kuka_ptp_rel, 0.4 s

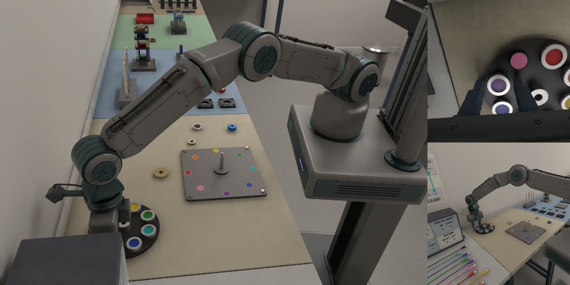R joints -35 64 1 55 -1 61 27, 612 403 876, 0 0 -100, 17 -99 0, 41. Torso joints 555. Base. Camera 414 880 1490, 0 -81 -58, -100 -3 5

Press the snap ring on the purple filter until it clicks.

PTP_REL {A1 0.02, A2 -0.40, A3 0.00, A4 0.21, A5 0.00, A6 0.16, A7 -0.01}
GRIP(35.3)
